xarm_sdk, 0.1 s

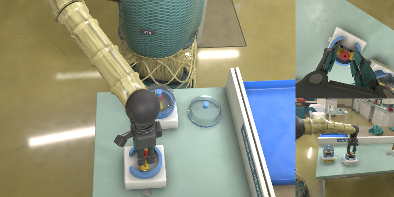R 807 120 128, 0 0 -100, -91 -42 0, 46. Camera 1302 242 1065, -59 -13 -80, -21 98 0
arm.set_servo_cartesian([807.0, 119.6, 128.2, -179.9, -0.1, -65.0])
arm.set_gripper_position(348)

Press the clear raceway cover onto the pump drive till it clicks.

arm.set_servo_cartesian([799.9, 124.3, 153.4, -177.1, -0.2, -62.5])
